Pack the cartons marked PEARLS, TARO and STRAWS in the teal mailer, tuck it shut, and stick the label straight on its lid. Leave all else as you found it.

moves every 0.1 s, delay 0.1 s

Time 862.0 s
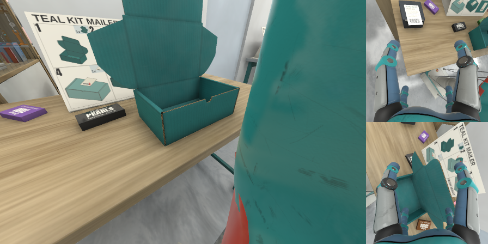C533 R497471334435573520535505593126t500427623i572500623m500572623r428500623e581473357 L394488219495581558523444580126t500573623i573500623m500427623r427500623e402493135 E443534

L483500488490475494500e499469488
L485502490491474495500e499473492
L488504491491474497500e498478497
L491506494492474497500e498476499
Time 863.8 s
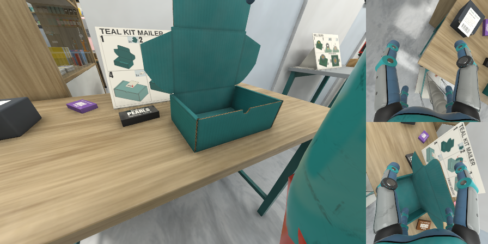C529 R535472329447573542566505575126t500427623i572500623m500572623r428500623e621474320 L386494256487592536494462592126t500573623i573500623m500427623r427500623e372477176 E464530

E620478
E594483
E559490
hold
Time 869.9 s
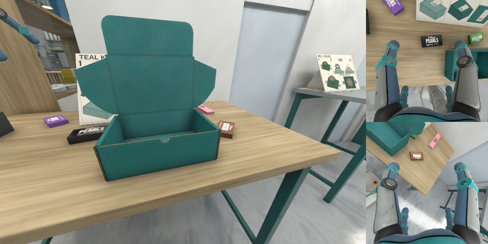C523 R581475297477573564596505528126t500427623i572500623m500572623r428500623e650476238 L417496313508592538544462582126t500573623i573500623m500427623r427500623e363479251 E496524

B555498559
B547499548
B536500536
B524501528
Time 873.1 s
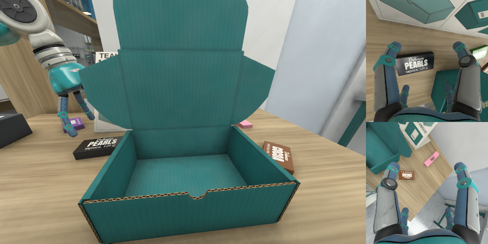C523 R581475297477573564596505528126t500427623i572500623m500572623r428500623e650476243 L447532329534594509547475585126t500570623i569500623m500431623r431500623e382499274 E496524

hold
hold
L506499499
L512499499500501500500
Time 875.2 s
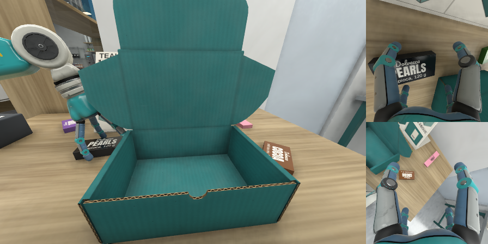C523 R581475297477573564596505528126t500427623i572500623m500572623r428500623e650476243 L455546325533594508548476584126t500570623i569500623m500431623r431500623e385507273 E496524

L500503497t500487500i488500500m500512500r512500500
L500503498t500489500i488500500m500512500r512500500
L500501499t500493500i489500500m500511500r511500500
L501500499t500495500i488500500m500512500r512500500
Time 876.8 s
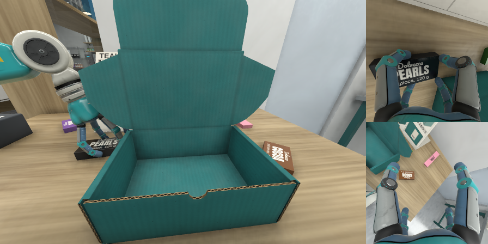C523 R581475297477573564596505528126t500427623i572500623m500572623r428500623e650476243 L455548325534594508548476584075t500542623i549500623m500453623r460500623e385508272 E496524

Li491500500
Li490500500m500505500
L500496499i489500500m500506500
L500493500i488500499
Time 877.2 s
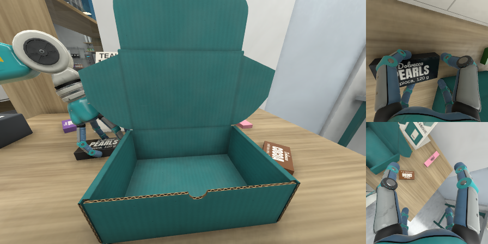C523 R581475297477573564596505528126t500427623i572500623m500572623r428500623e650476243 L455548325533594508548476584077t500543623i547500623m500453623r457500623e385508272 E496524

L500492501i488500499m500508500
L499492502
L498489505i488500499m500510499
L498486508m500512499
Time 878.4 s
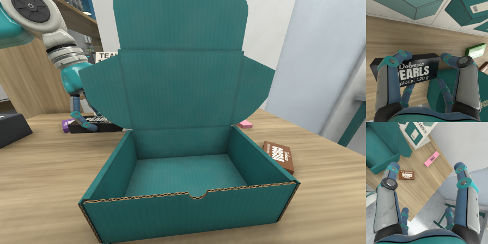C523 R581475297477573564596505528126t500427623i572500623m500572623r428500623e650476243 L454532329534594508548476584077t500543623i546500623m500453623r457500623e385499277 E496524

L500496499i484500498m500518498
L499484499500497501500m500519497
L498469498499494501500e501488505
L495453495499491502500i483500497m500520497
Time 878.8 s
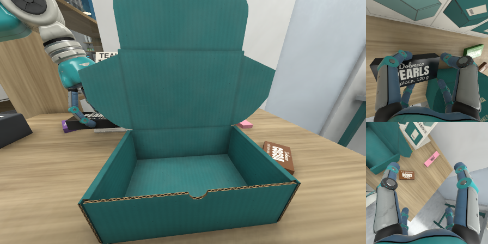C523 R581475297477573564596505528126t500427623i572500623m500572623r428500623e650476243 L453527329533594509545476586077t500543623i546500623m500453623r457500623e385498277 E496524

L491443492499488502500m500520497
L484441488498487502500i482500497m500521497
L479443485498487502500e485459494
L475445481499486502500i481500497m500522497e481453487
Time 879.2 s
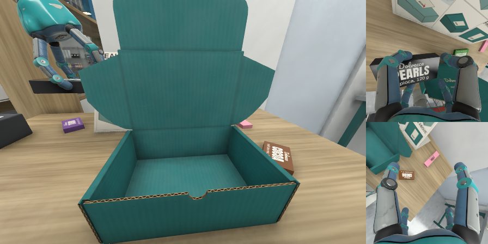C523 R581475297477573564596505528126t500427623i572500623m500572623r428500623e650476243 L447501325528595513528479594076t500543623i546500623m500453623r457500623e381482278 E496524

L473447477499484502500e479453480
L473450472499482502500i480500496m500523496e479452473
L477454468499481502500e481459471
L494461463499478501500i479500496m500523496e491465479
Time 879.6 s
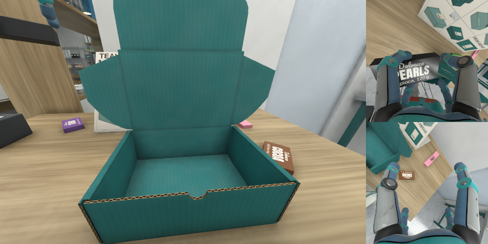C523 R581475297477573564596505528126t500427623i572500623m500572623r428500623e650476243 L435479313521596518502481598076t500543623i547500623m500454623r457500623e372462267 E496524

L514469460499475501500e503462489
L536483466500476501500i478500496m500524496e516468507
L552496475501480501500i477500496e530477526
L559506484500484500500
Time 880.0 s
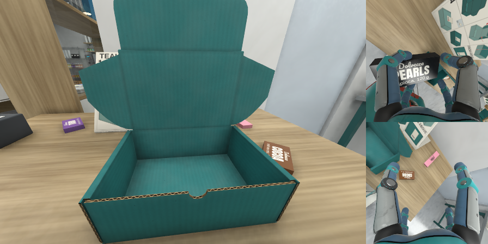C523 R581475297477573564596505528126t500427623i572500623m500572623r428500623e650476243 L445472300513596524472480594076t500543623i547500623m500454623r457500623e375451266 E496524

L560511489500486500500m500525495
L560514491501487500500i476500495
L560516493502488500500i475500495
L559520496502488499500m500526495
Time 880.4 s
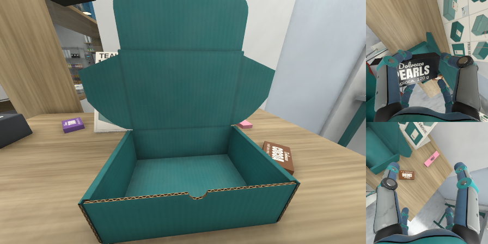C523 R581475297477573564596505528126t500427623i572500623m500572623r428500623e650476243 L475478295506596528452479585075t500543623i546500623m500454623r457500623e402443284 E496524

L557523499501489499500i474500495
L555527501501489499500
L552531503502489499500m500527494
L547536506502488499500i473500494
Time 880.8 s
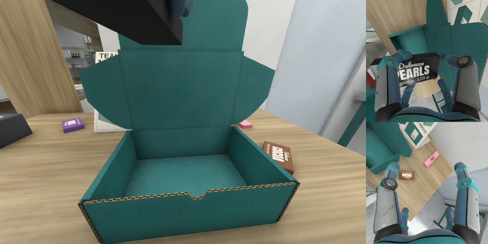C523 R581475297477573564596505528126t500427623i572500623m500572623r428500623e650476243 L499491296502595530438477575075t500543623i546500623m500454623r457500623e427444292 E496524

L542541510502488499500
L533547514503488498500i472500494m500528494
L524549516503488498500
L512540514502491499500i471500493e516529505
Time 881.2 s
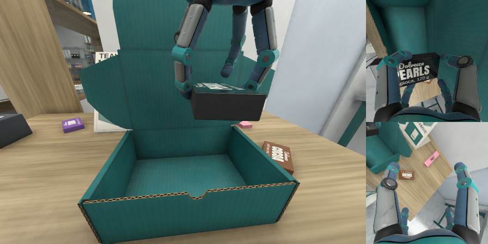C523 R581475297477573564596505528126t500427623i572500623m500572623r428500623e650476243 L514511302497594533425476561075t500543623i546500623m500454623r457500623e445453295 E496524

L504528511501494499500m500529493e507524504
L500514506501497499500i470500493
hold
L500498499m500530493
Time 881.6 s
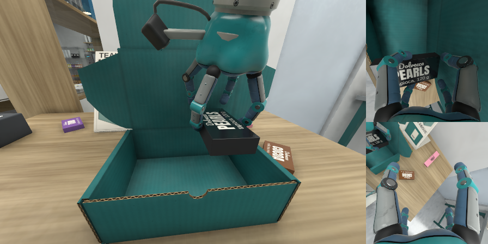C523 R581474297477573564596505528126t500427623i572500623m500572623r428500623e650476243 L515519305495594535421475557075t500543623i546500623m500454623r457500623e447459296 E496524

Li469500493
hold
L500500499m500531492
L500507498500499500500i468500492
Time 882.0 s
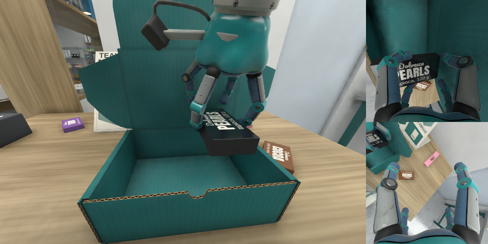C523 R581474297477573564596505528126t500427623i572500623m500572623r428500623e650476243 L515519305496594535421475557075t500543623i546500623m500454623r457500623e447459296 E496524

L501517496
L501527497i467500492
L501534498m500532491
L500537499
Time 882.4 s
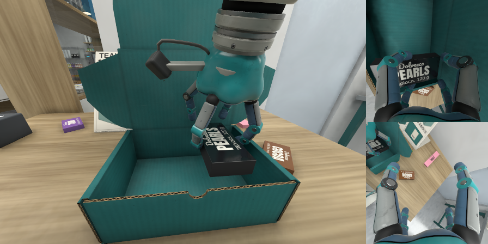C523 R581474297477573564596505528126t500427623i572500623m500572623r428500623e650476243 L516529304495594535421475556075t500543623i546500623m500454623r457500623e448464296 E496524

L500536499i466500491m500533491
L500529499
L500521499
L500513499i465500491
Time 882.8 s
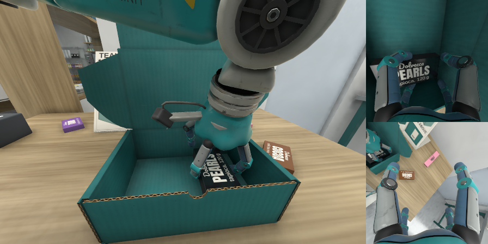C523 R581474297477573564596505528126t500427623i572500623m500572623r428500623e650476243 L516544304495594535421475556075t500543623i546500623m500454623r457500623e450473296 E496524

L500507500m500534490
L500502500
hold
Li464500490m500535490
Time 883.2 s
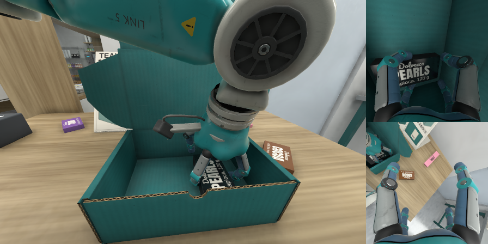C523 R581474297477573564596505528126t500427623i572500623m500572623r428500623e650476243 L516547304495594535421475556075t500543623i546500623m500455623r457500623e450476296 E496524

hold
Lt500505500i467500492m500531492r495500500
L500500499t500513500i475500496m500523496r487500500
Lt500520500i485500502m500513502r479500500
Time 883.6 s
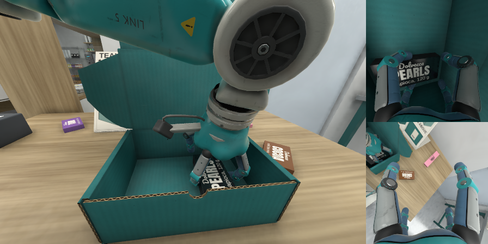C523 R581474297477573564596505528126t500427623i572500623m500572623r428500623e650476243 L516547304496594535421476556081t500548623i546500623m500455623r452500623e450476296 E496524

Lt500519501i493500506m500504506r478500500
Li497500506m500500506
Lt500507500i501500504m500496504
Li506500501m500493501
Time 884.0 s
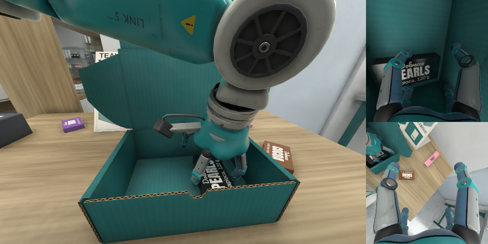C523 R581475297477573564596505528126t500427623i572500623m500572623r428500623e650476243 L516547304495594534421476556104t500568624i548500629m500450629r432500624e450476297 E496524

L500499500i509500499m500490499
Li513500497m500486497r497500499
L500498500i514500496m500484496
Li514500496m500484495
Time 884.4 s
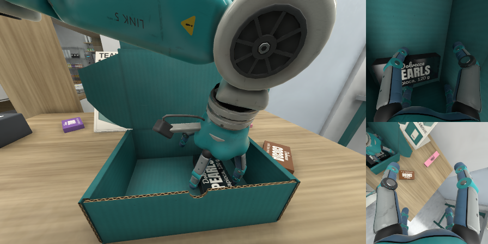C523 R581474297477573564596505528126t500427623i572500623m500572623r428500623e650476243 L516547304495594534421476556116t500569623i560500627m500440627r432500624e450476297 E496524

L500497500i510500496m500489495r496500499
L500495500m500495497
L500490499r497500499
L500483497
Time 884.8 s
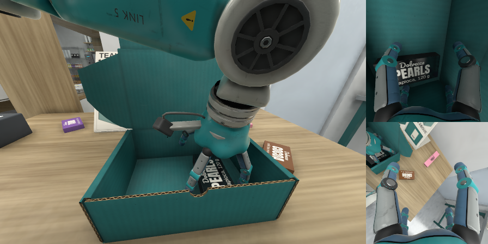C523 R581474297477573564596505528126t500427623i572500623m500572623r428500623e650476243 L516545304495594534421475556126t500570623i569500624m500431623r429500623e450475296 E496524

L501472495r500500499
L501463492r502500500
L501457490
L500453489
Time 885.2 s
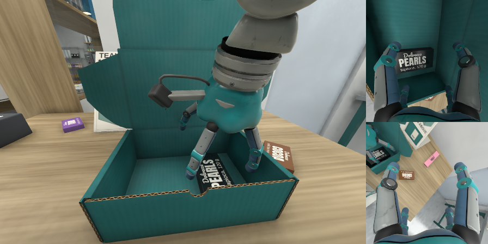C523 R581474297477573564596505528126t500427623i572500623m500572623r428500623e650476243 L516530301496594535421476556126t500570623i570500623m500430623r430500623e449466296 E496524

L494450491
L486449492e485468497
L477449491
L471450489
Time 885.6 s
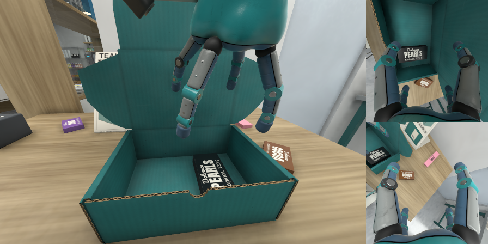C523 R581475297477573564596505528126t500427623i572500623m500572623r428500623e650476243 L510509297496594535421475556126t500570623i570500623m500430623r430500623e443453295 E496524

L465451489500498500500e468467491
L465456490500497501500e467462486
L478473493500497501500e480474489
hold
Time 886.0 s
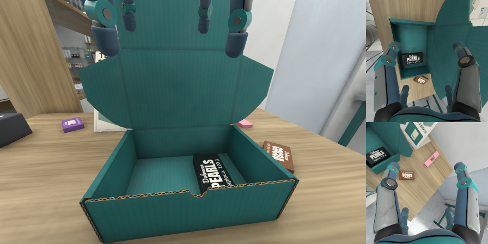C523 R581474297477573564596505528126t500427623i572500623m500572623r428500623e650476243 L497491293494593535419475553126t500570623i570500623m500430623r430500623e430439291 E496524

hold
hold
L500499499
hold
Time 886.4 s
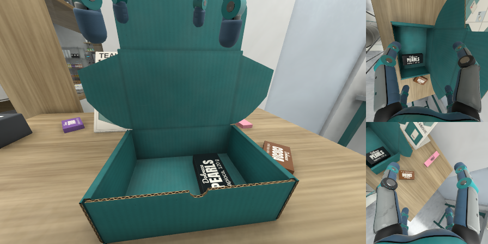C523 R581475297477573564596505528126t500427623i572500623m500572623r428500623e650476243 L497491293494594535419475553126t500570623i570500623m500430623r430500623e430439290 E496524

hold
L500499499
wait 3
L481482497500497500500e481483490
L461466496499493500500e461469478
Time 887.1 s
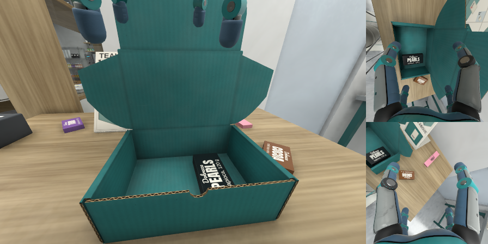C523 R581475297477573564596505528126t500427623i572500623m500572623r428500623e650476243 L496491293493594534419475553126t500570623i570500623m500430623r430500623e427436289 E496524

L450463497500491500500e452466470
L449468501500490500500e451479472
L448475508500490500500e451487471
L445482514500491500500e452494470
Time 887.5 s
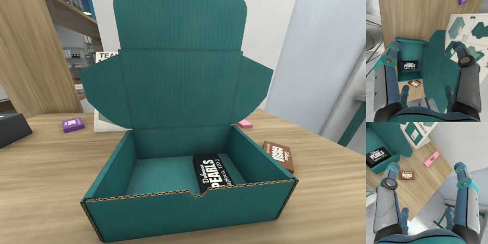C523 R581475297477573564596505528126t500427623i572500623m500572623r428500623e650476243 L478477293490594534413475543126t500570623i570500623m500430623r430500623e411427280 E496524

L445490520500492501500e455504475
L446498525500492501500
L449505530500492501500
L451510533501492501500
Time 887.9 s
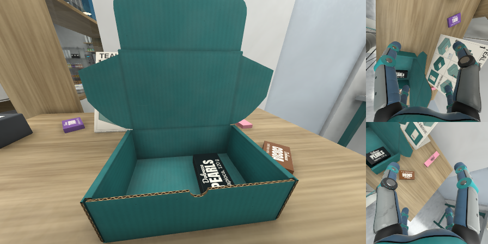C523 R581475297477573564596505528126t500427623i572500623m500572623r428500623e650476243 L451473303485594532408475530126t500570623i570500623m500430623r430500623e388431267 E496524

L454515535501492501500
L457518536501493500500
L460522537501494500500
L462524537501494501500
